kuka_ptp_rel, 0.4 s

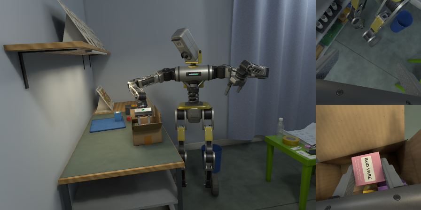R joints 63 63 -73 92 70 -52 14, 555 -326 111, 51 16 -85, 30 -95 0, 47. L joints 84 67 -71 109 124 -108 -92, 323 255 275, -40 -31 -87, -61 79 0, 110. Torso joints 439. Base. Camera 1805 -36 556, -96 -15 -23, -14 99 -6

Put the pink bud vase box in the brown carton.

R: PTP_REL {A1 -3.22, A2 -1.44, A3 -0.82, A4 -2.49, A5 -1.75, A6 3.95, A7 -0.21}
R: GRIP(62.2)
